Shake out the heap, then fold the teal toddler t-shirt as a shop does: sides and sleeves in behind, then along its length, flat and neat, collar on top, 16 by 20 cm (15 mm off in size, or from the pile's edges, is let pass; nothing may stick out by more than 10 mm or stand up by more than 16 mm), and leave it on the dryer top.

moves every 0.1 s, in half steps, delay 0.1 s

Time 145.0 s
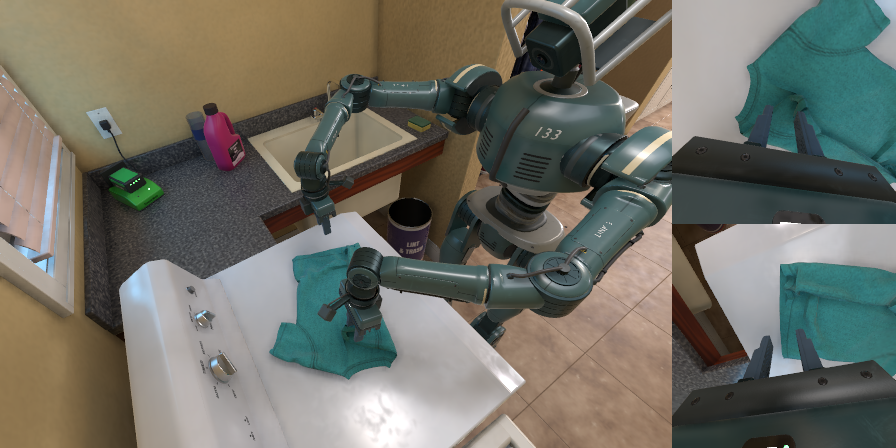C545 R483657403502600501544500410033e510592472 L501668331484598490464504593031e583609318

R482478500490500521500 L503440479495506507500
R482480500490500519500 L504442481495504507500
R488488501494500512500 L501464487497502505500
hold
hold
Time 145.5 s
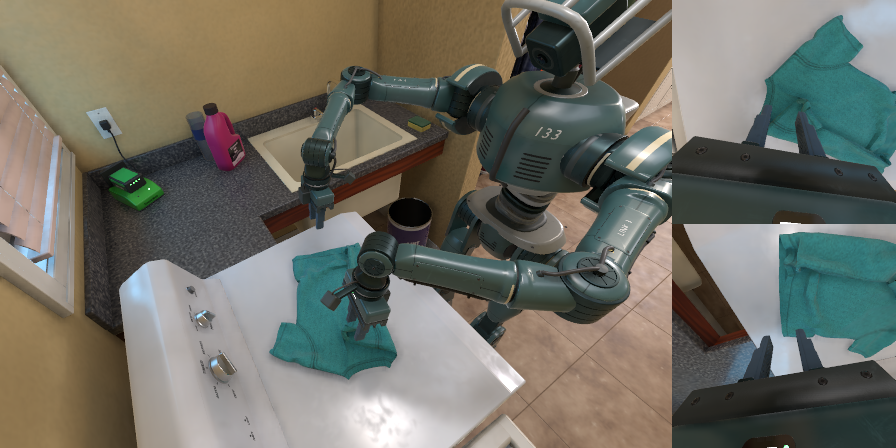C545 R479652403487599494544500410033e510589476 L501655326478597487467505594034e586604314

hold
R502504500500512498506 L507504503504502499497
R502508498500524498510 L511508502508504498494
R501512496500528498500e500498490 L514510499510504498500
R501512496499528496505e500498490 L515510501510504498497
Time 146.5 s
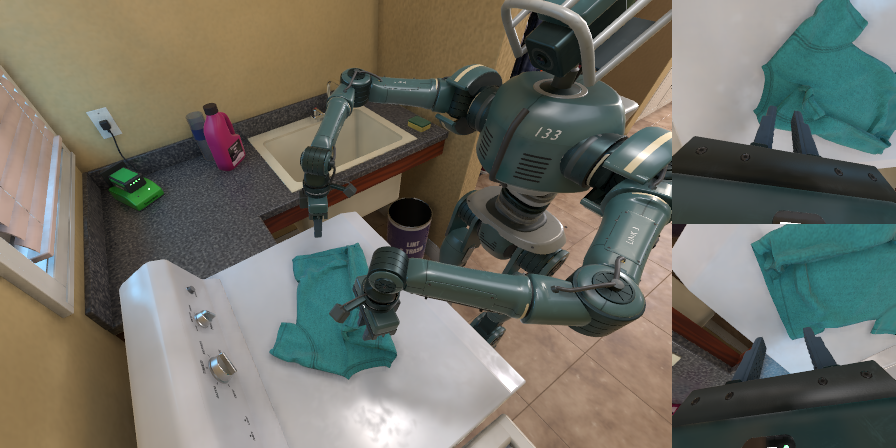C545 R479657401490599498505498400057e510590471 L508659327481598502473493596019e592608309

R503518495499534496505 L523514501512504497497
R503518493499534496500 L523516501512504497500
R503518493499534496505 L523516501512504497497
R501518494499534496500 L521516501511504495500
R501520494497536497505 L521516501509506496497
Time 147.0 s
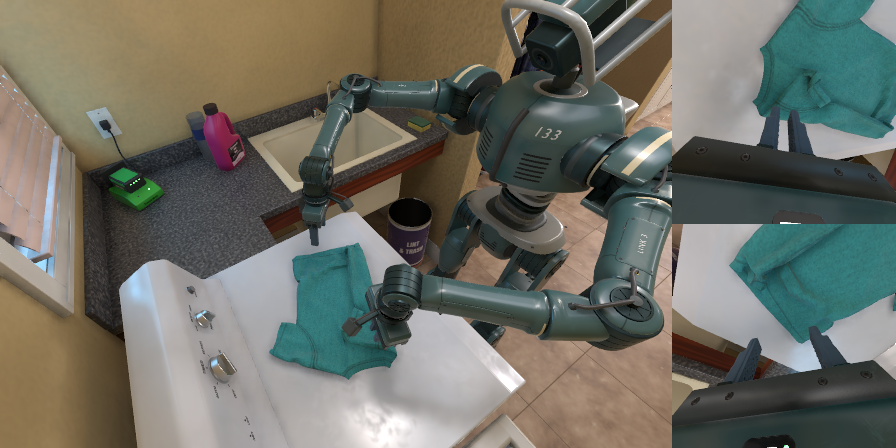C545 R480662399494600500473498404068e510593468 L514663327484598513476483596013e597612305

R501520494498534498500 L519516502510504498500
R503520495500534498505 L517516502508502498500
R501520496499534496500 L517518502508502498500
R501520496499534496505 L515518501506504499497
R501522494499532496500 L508518500
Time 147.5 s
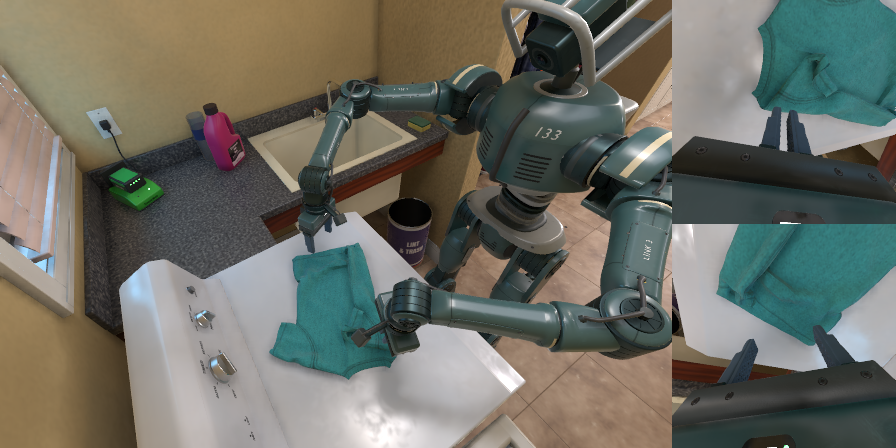C545 R480668398497600500443498418082e509596465 L519668327487597521479476595005e601615303

R501522496499530496505 L506518501502500500500
R502522498499530496500 L504520501
R500520498500530498500 L504522501
R500524498500530498500 L502524502
R500526498498528500500 L502524502500500500495
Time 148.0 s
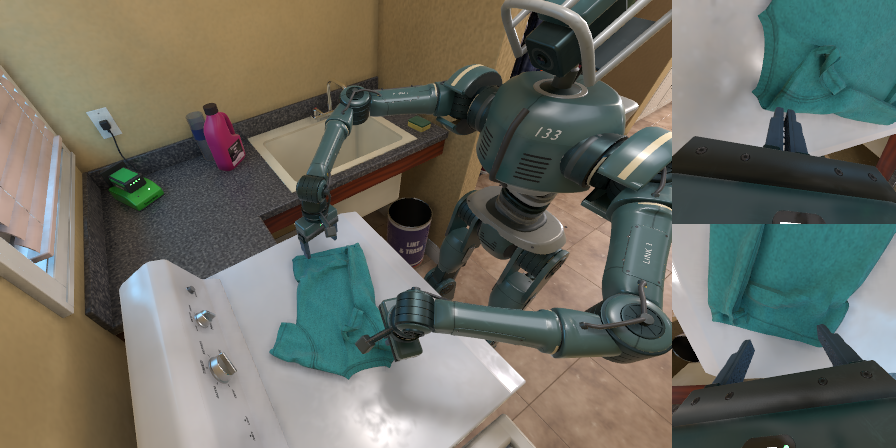C545 R480673397500600500422500438088e509600463 L520673327487597523479475595004e602617303

R500526498498528500500 L502526500
R500528500500528500500 L502526500
R500530498500526500500 L500524502
R500528498500526500500e500504490 L500522502
R498524500500524500500e502504491 L500520500
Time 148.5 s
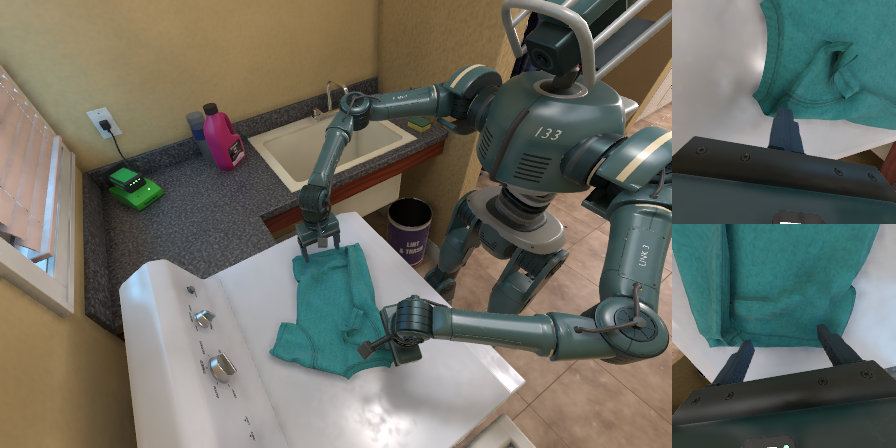C545 R480681396500600500408500460088e509603461 L520680328487597523479475595000e602621304

R498518498500522500500 L502516500
R500510500500514500500
hold
hold
hold
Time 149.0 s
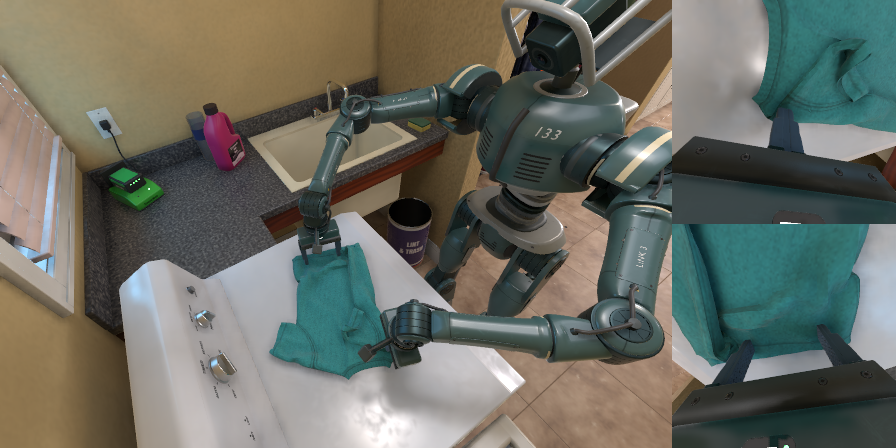C545 R480684396500600500404500473088e510604460 L521683328487597523479475595000e602621304

hold
R500502498 L500502500
L498504500
R500504500
R500504500 L500504502
R500504500 L500504502
R500504500 L500504500
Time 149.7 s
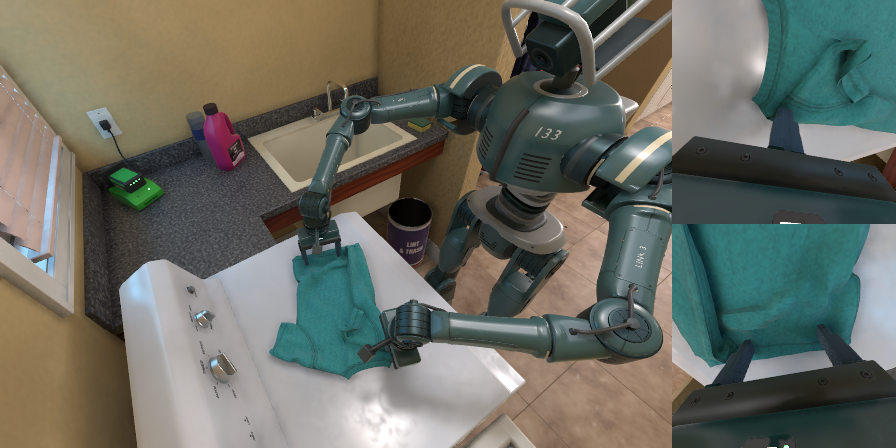C545 R480685396500600500404500473088e510604460 L520684328487597523479475595000e602622305

R500504500 L500504500
R500504500
R500506500 L498504502
hold
L502504502
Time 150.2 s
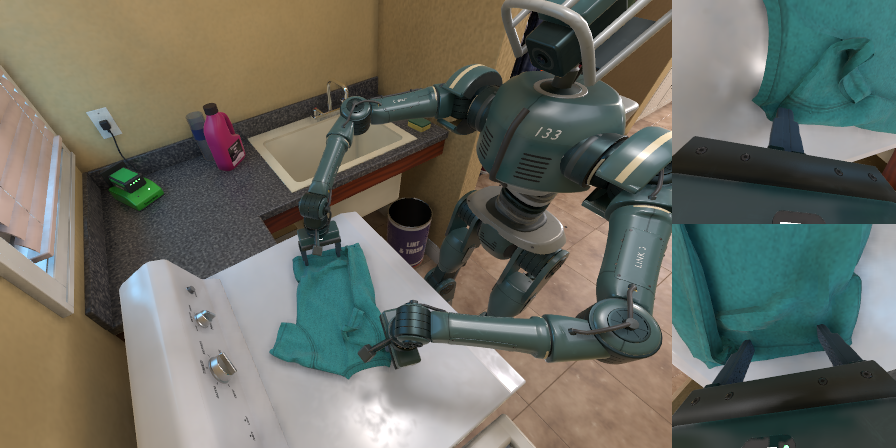C545 R480686396500600500404500473088e510605460 L520684328487597523479475595000e601622305

R502504502500498500500 L504504501500500498500
L509504504500498498500
R502504502500496500500 L514504507
R504504501500494500500 L518504508502496498500
R506504501500494500500 L523504509502494498500
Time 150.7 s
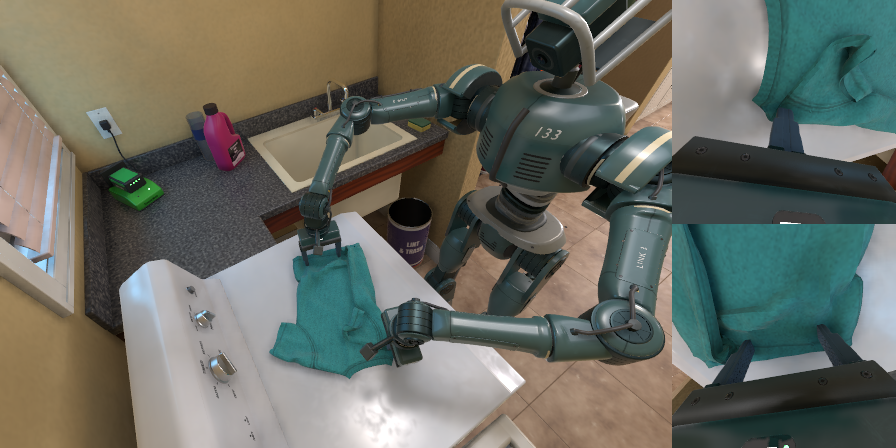C545 R480686396500600500404500471088e510604460 L522684329487597522478475594000e603622304

R506504501500494500500 L527504510502494498500
R508504500500494500500 L529504512502494498500
R508504500500492500500 L532506513502492498500
R508504500500492500500 L532506515502492498500
R508504500500492500500 L534504515501492496500
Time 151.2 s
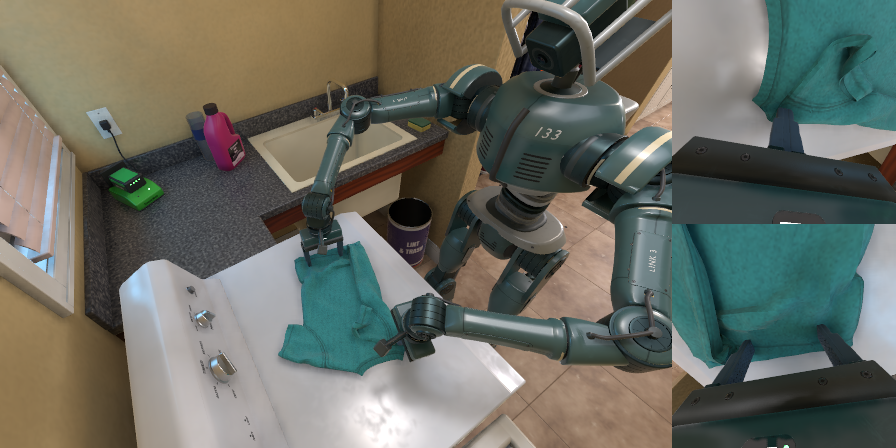C545 R482686396500600500406500465088e509604461 L529684332487597522472475593000e609622300

R509504502500492500500 L535506517501492496500
R509504502500492500500 L535506517502492498500
R509504502500492500500 L537504516502492498500
R508504500500492502500 L536506514501492496500
R508504500500492502500 L534506515501494496500
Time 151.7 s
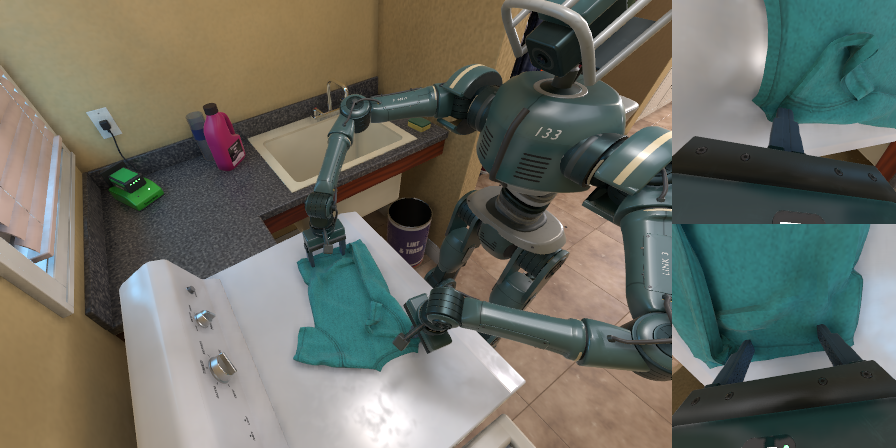C545 R484686396500600499409500458088e509604462 L538684336487597522465475590000e616622298

R507504503500492500500 L532504515502494498500
R507504503500492500500 L530506514502494498500
R506504501500492500500 L527506512502494498500
R506504501500494500500 L525504511502494498500
R506504501500496500500 L523504509502494498500
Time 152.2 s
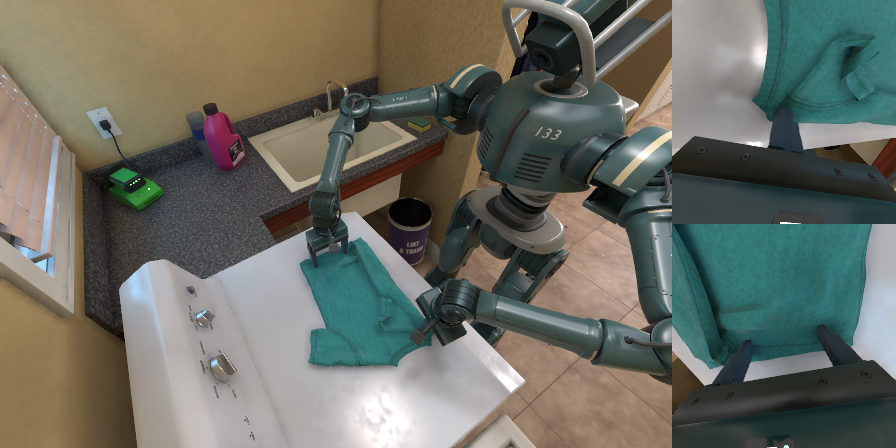C545 R486686396500600499412500452088e509604463 L546684340487597522460474588000e621622296

R504504501500496500500 L518506506
L513504505500498498500
R502504502 L509504504
hold
hold
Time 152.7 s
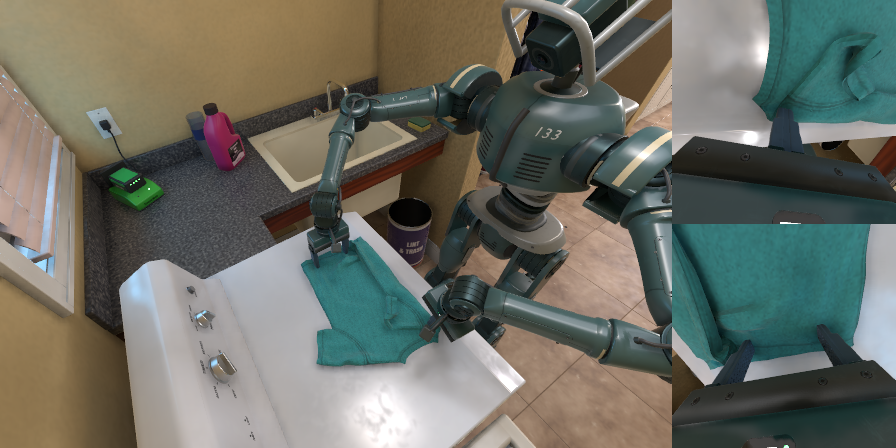C545 R487686396500600499413500450088e509603463 L549684341487597522457474587000e623622296

hold
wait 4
L502506500504500499500
L502506500511498504500
L502506502518498508500
L502506502521500512500
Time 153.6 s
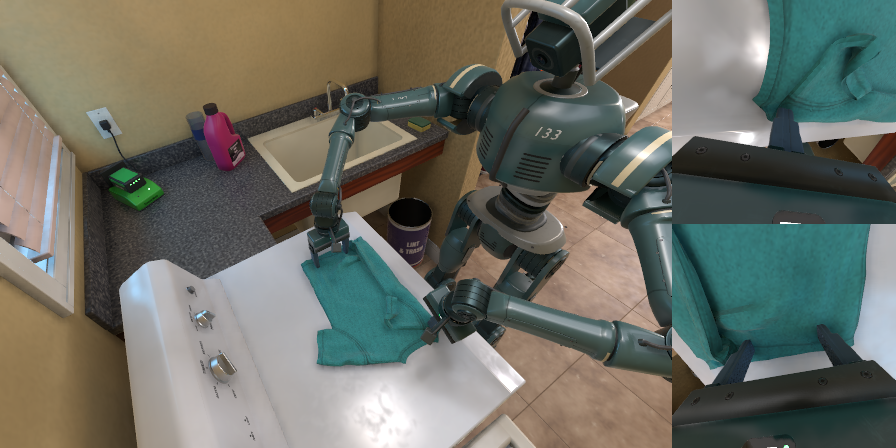C545 R487686396500600499413500450088e509603463 L549684341484594529458467584000e626623295

L502506500523500511500
L502506500523498509500
L502508500518498508500
R500502500 L502508500514500507500
L502508500509500504500
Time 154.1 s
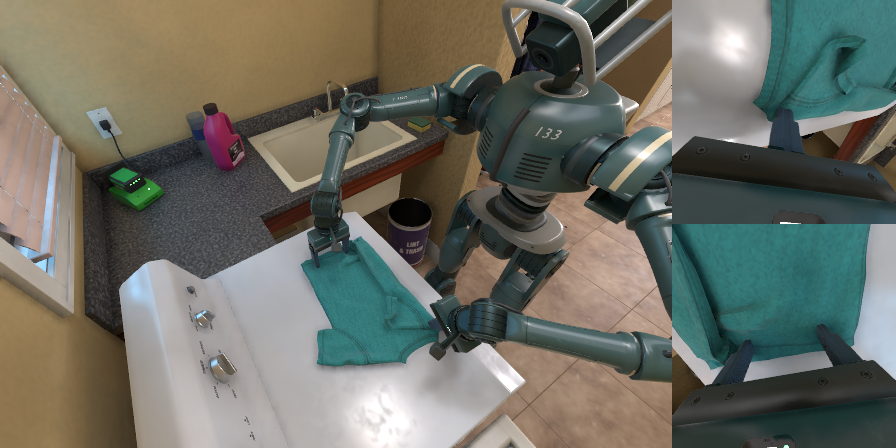C545 R487686397500600499413500450088e509603463 L549684341476586545461449577000e633625294

hold
hold
hold
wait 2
R502488498500498500490
R503474495498496498490 L502508500
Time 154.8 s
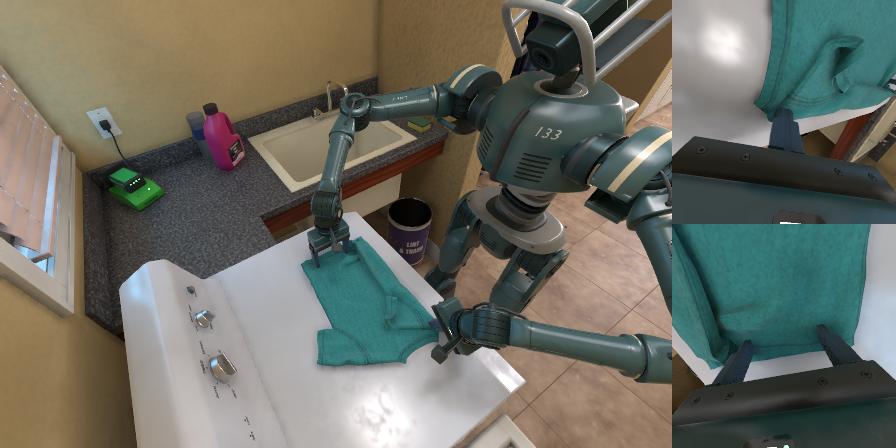C545 R487685397500600500414500450082e509603463 L549684341475585547462447576000e634625294

R504464491498496498490
R506460490498496498492
R508462488495494497500
R510472490495494497494
R513484485497492497500
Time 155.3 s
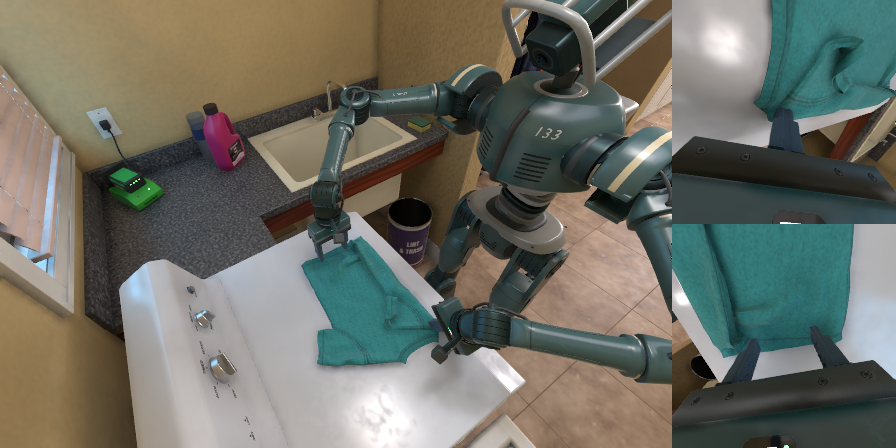C545 R489676394502600496416500446064e509599465 L549684341475585547462447576000e634625294

R519490477497488495495
R528494469497484495500
R535496463496480493495
R544496457496476493500
R548496452494474491494
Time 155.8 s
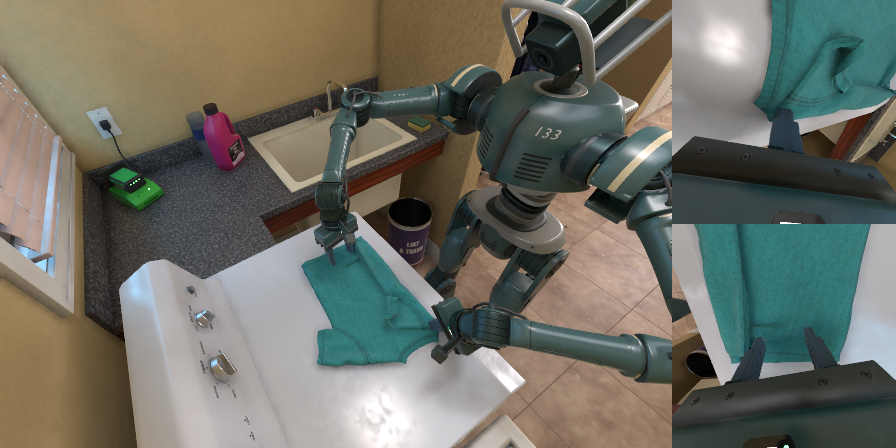C545 R497673385508599494426502433054e510600460 L549684341475585547462447576000e634625294

R555496446494472491500
R556496442494470491495
R558496439493470489500
R560498441493470489495
R559500443494470491500
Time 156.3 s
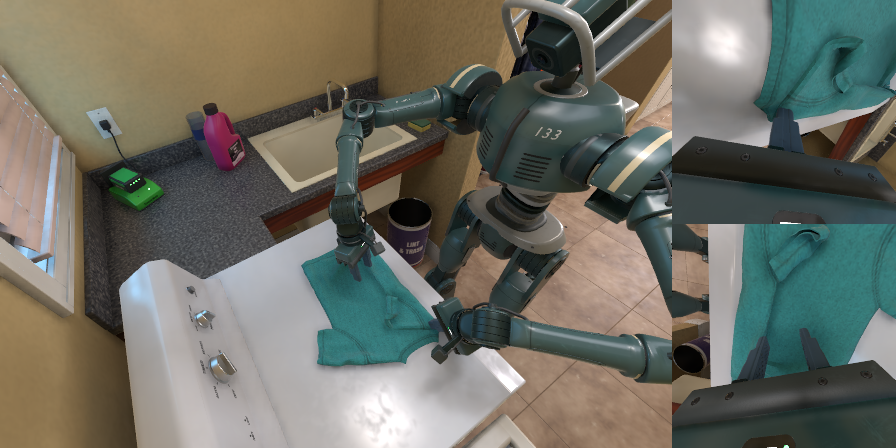C545 R513672370520598492448503415038e512603448 L549684341475585547462447576000e634625294

R559498443494470491494
R557498446495472489500
R552498449496474491495
R547498454494476493500e522504452
R542500462494480493495
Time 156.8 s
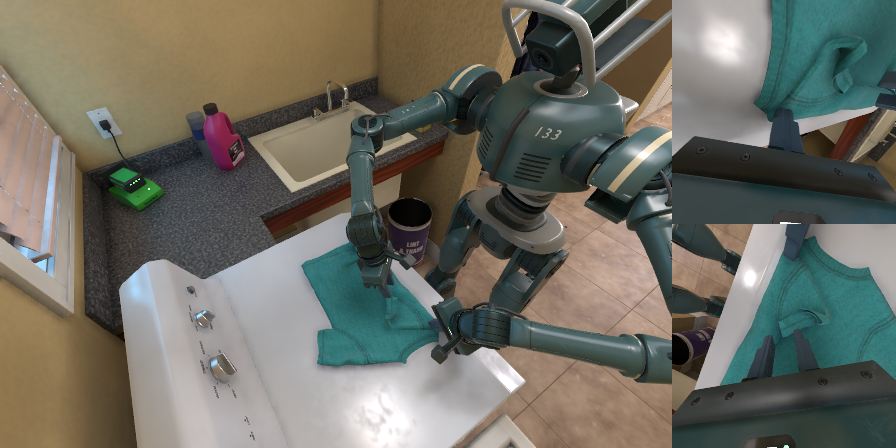C545 R528671356529595493472502404027e517606433 L549684341475585547462447576000e634625294

R534500470497484495500
R526502478497486495500
R519506483497490497500
R516512488499494496500
R514520491499496496500
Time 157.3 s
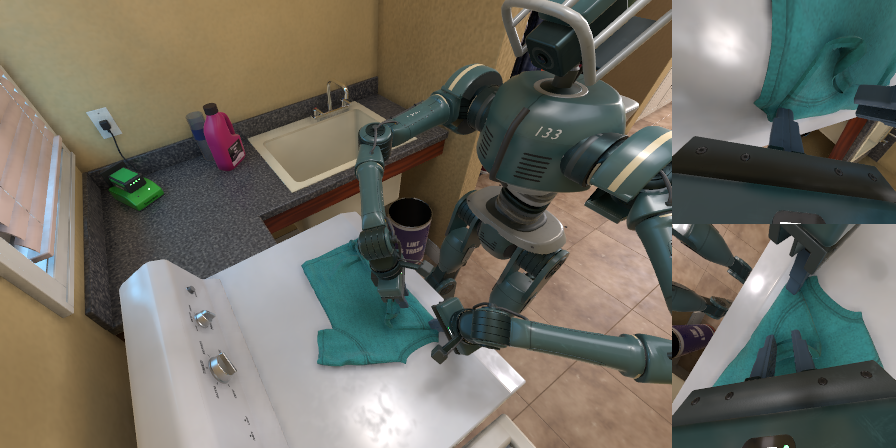C545 R535673350534594494483500401022e521609427 L549684341475585547462447576000e634625294

R510526491499496496500
R507528494500496498500
R507522496500496498500
R503514497
hold
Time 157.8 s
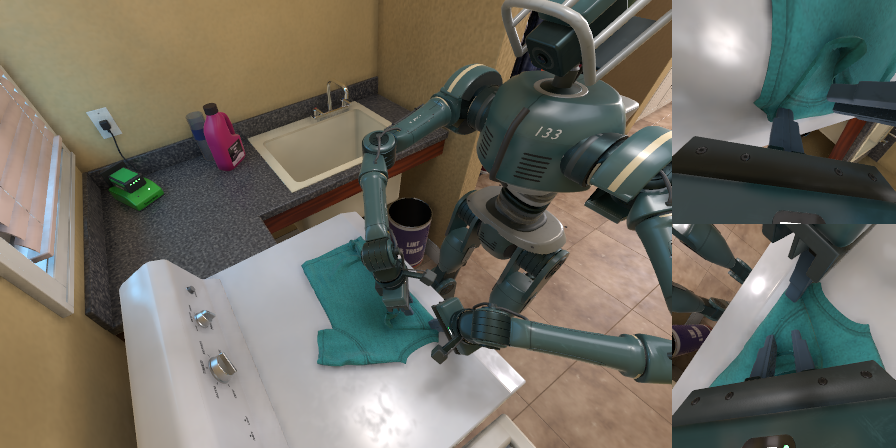C545 R537678349537593495486500401022e523613425 L549684341475585547462447576000e634625294

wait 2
R498504500
R498510500500500502500
R498516498
R498518498500500502500
R496516499501500504500
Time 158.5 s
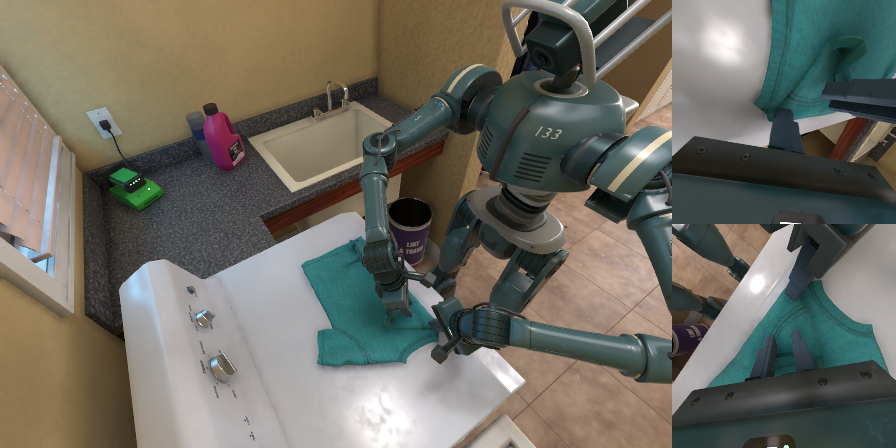C545 R536681349536593495486500401022e524614424 L549684341475585547462447576000e634625294

R496512499501500504500
R493508497501500504500
R489506498501500506500
R484502500499498506500
R480502501500498508500
